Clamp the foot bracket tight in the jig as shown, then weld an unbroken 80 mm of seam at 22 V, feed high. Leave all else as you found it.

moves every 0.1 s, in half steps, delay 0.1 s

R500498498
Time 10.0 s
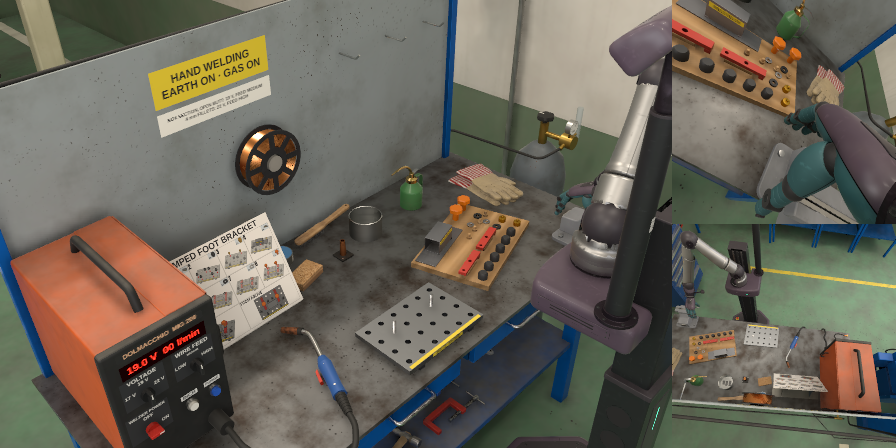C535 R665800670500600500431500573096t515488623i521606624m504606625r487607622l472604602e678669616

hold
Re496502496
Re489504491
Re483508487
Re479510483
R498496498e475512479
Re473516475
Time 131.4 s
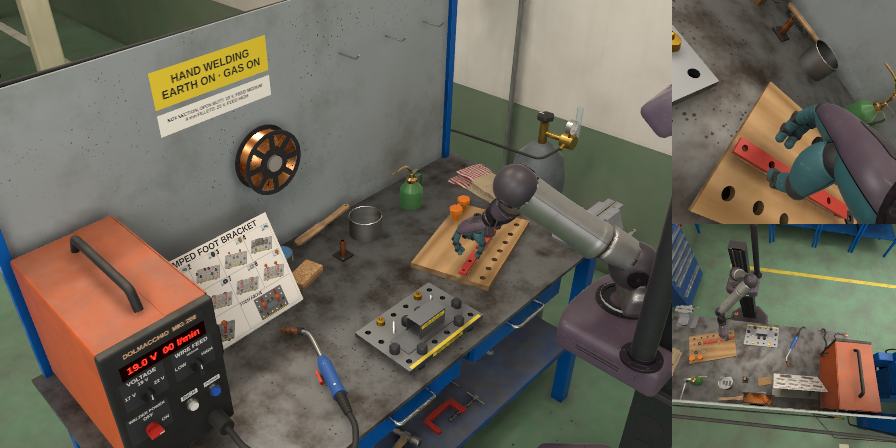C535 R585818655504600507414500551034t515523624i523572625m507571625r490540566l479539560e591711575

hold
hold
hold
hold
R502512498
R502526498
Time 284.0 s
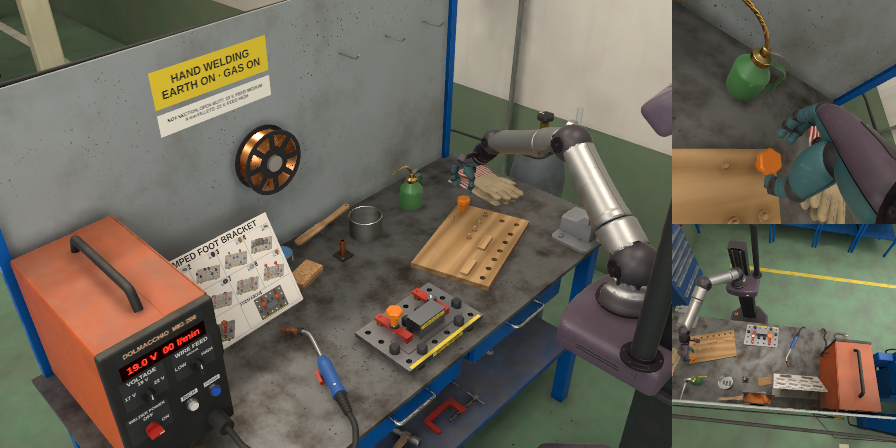C535 R592807733500600499450501587049t515515624i524579625m506579625r490540566l479539559e641719635

R507542514
hold
hold
hold
hold
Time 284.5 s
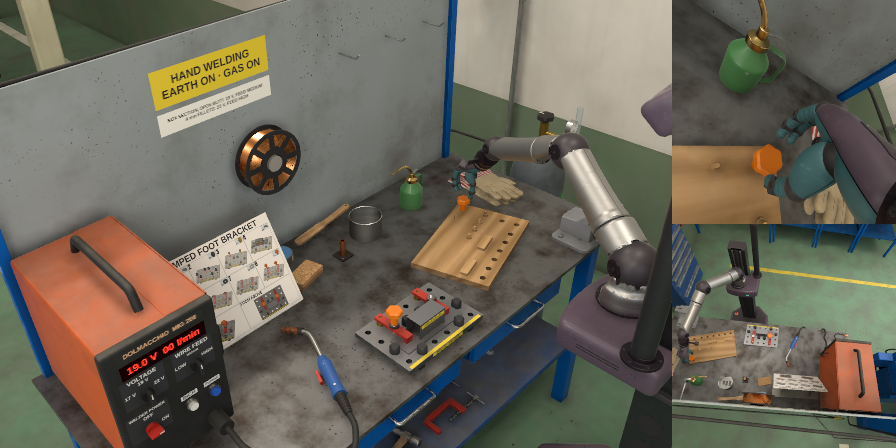C535 R593814736500600499451500587049t515515624i524579625m506579625r490540566l479539559e642726639

hold
hold
R500498496
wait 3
R500514498
R500528498
R500540498
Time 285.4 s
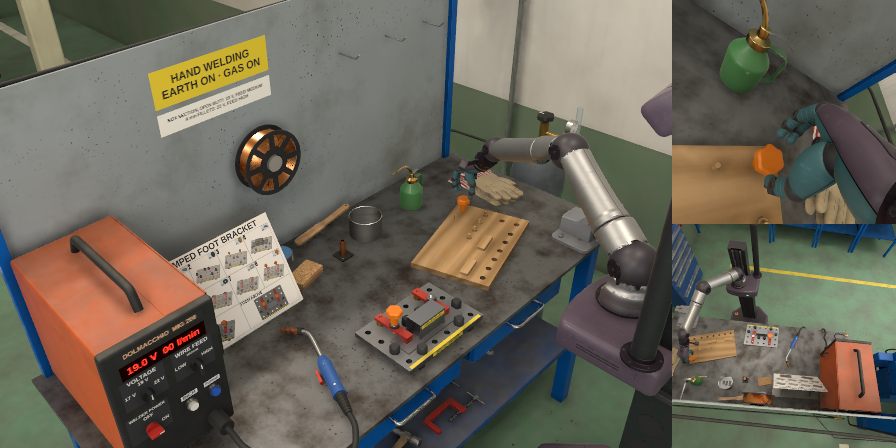C535 R593816736500600500451500587049t515515624i524579625m506579625r490540566l479539559e642726639

R500538498
R500526498
R500512498
hold
Rt500506500i500494500m500494500
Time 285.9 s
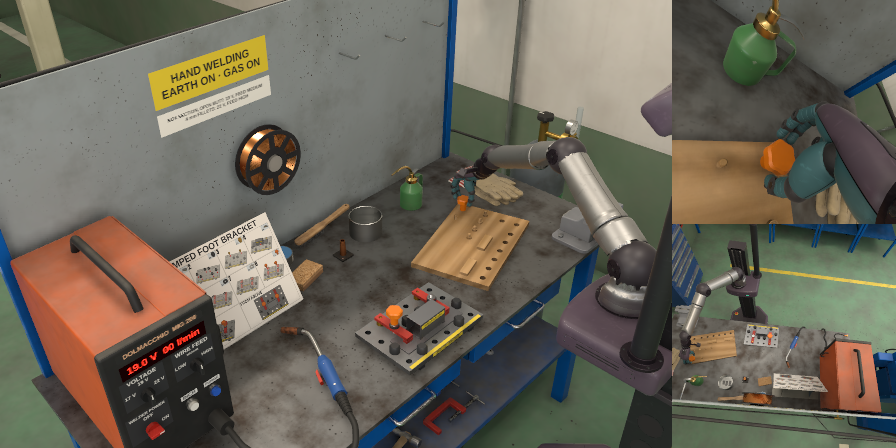C535 R593822736500600500451500587049t515515624i524579625m506579625r490540566l479539559e641731641

Rt500512500i500488500m500488500
Rt500512500i500488500m500488500
Rt500501500i500500499m500499500
Rt501513497i499496499m500496498r500500499l500500499
Rt502527492i498490497m500490496r500500497l501500497
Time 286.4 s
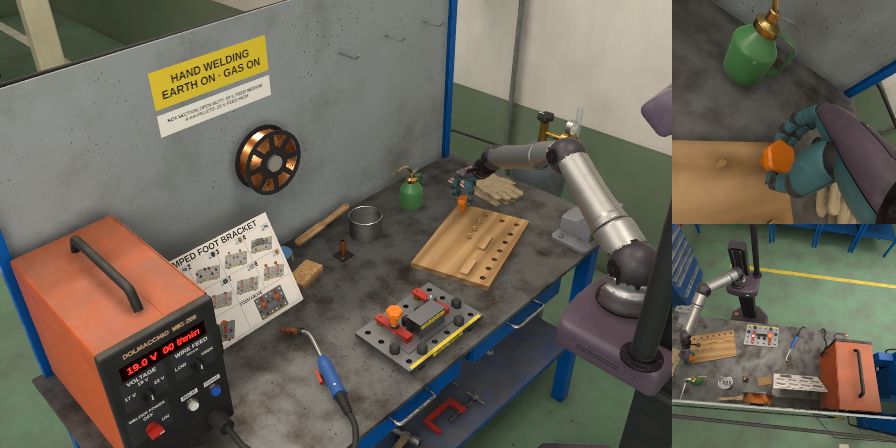C535 R593822736500600500451500587037t515519625i524571625m506572626r490540566l479539559e641731641

Rt503535488i498484496m500485494
Rt503532488i498483495m500484493r500500497l501501497
Rt503534488i498480495m499481493r500500497
Rl500500498
Rr500500497l500500498
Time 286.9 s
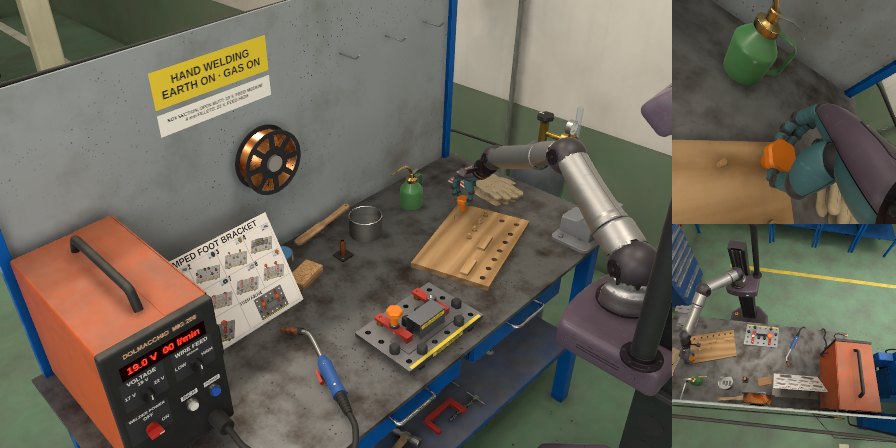C535 R593822736500600499451500587034t515523624i524571625m506572625r490540561l479540555e641731641

hold
Rt503535487r500501497l500501498
R502490498
R502478498
R502462498r500501499l500501499
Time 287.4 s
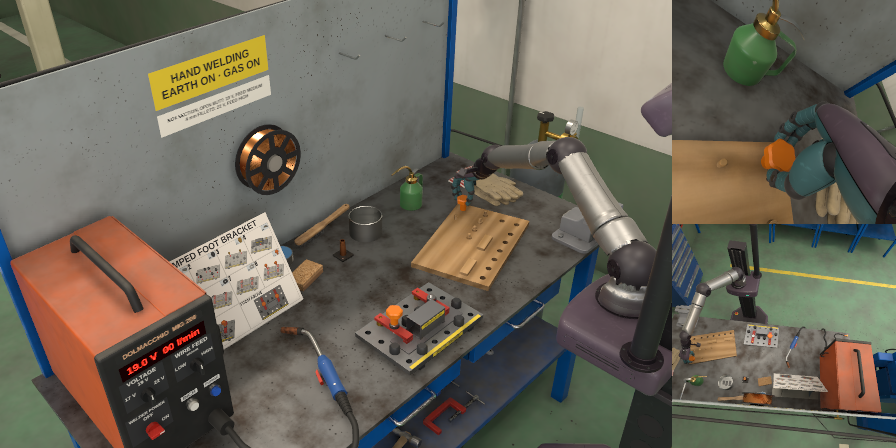C535 R593821736500600499451500587034t515522624i524570626m505571625r490541558l479541552e641730641

R500450498
R500436492
R495422482i497481494r499501499l500501499
R492424470500490500500
R488442459500476500500
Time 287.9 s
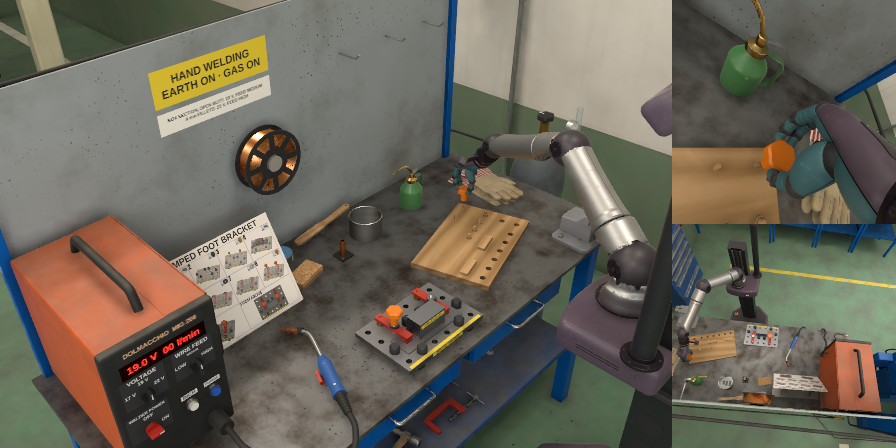C535 R593809734500600500451500587034t515522624i525570626m505571625r490542556l478542551e642724638

R485466449500464500500
R481482441500458500500
R478490433500454500500
R476494425500454500500
R478496423500454500500e550490501
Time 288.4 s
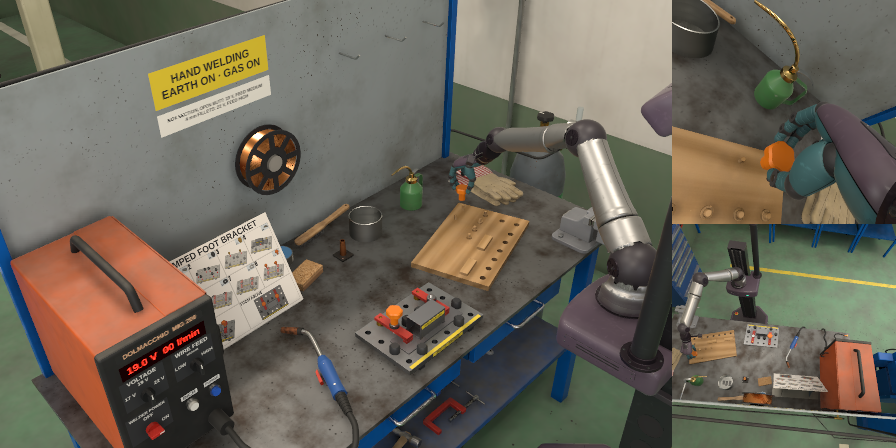C535 R589803723500600500429500570033t515523624i524570625m505571625r490542556l478542551e649716635

R476496421500454500500e546494502
R476498423500454502500e542500502
R476498421498454502500e534502502
R476498421498454502500
R476498423500454500500
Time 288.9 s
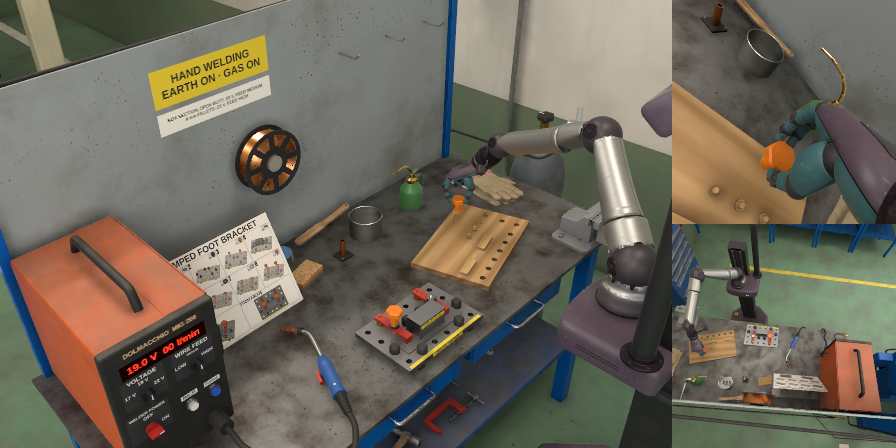C535 R583803706500600500409500542033t515523624i524570625m505571625r490542556l478542551e659714635

R476498423500454500500
R476498421500454500500
R476498423498454500500
R478500421498454500500
R478498423498454500500
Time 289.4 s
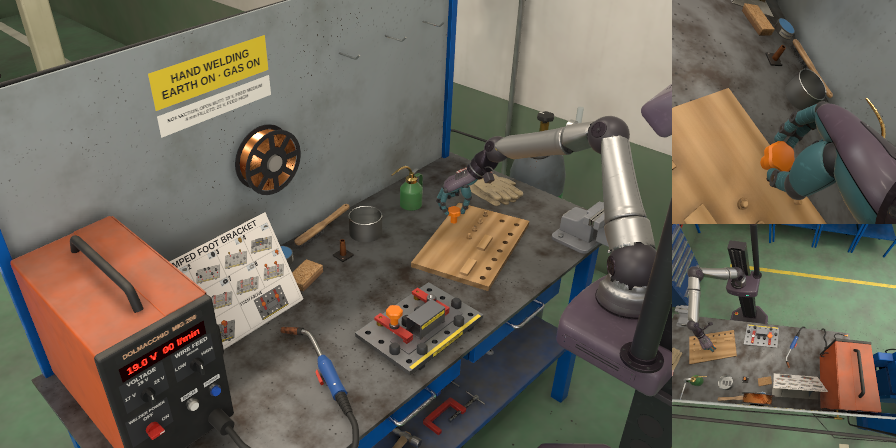C535 R578803690500600500400500508033t515523624i524570625m505571625r490542556l478542551e663714635

R476498421500454500500
R476498423500454500500
R476498421500454500500
R476498421500454500500
R476498423500454500500
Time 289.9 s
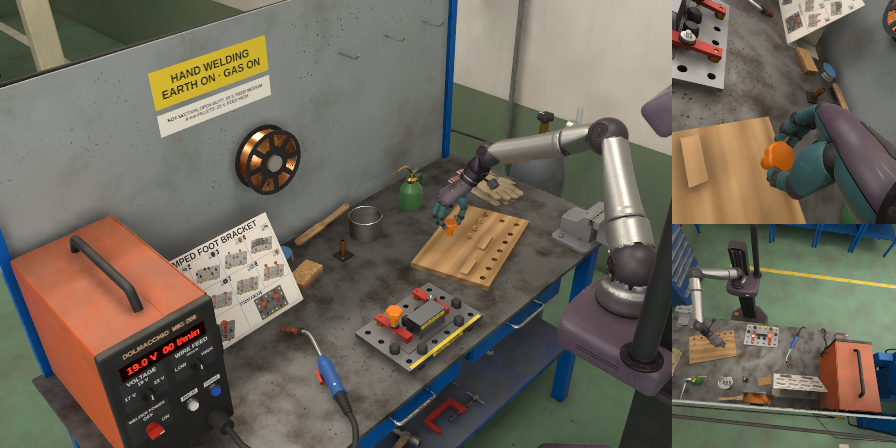C535 R572803673500600500404500474033t515523624i524570625m505571625r490542556l478542551e663715636

R476498423498454500500
R476498423498454500500
R476498421498454500500
R478498421500456500500
R478498423500456500500
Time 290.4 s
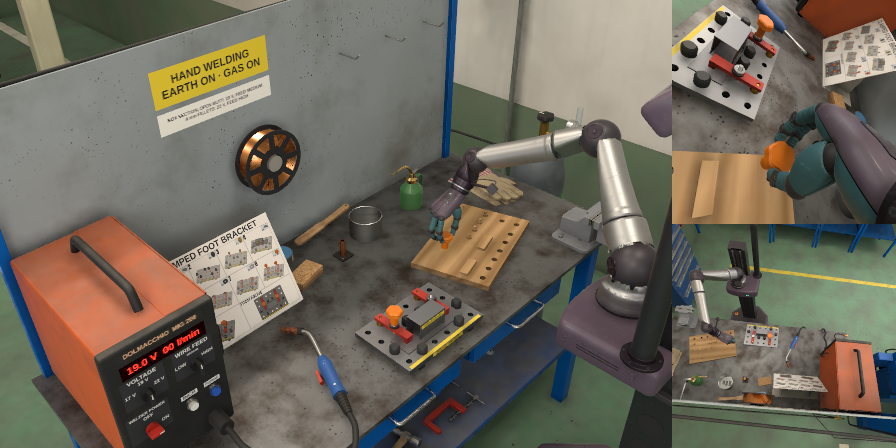C535 R567803657500600500418500442033t515523624i524570625m505571625r490542556l478542551e659717637

R478498423500454500500
R476498423500454500500
R476498421500454500500
R476498421500454500500
R478498423498454500500
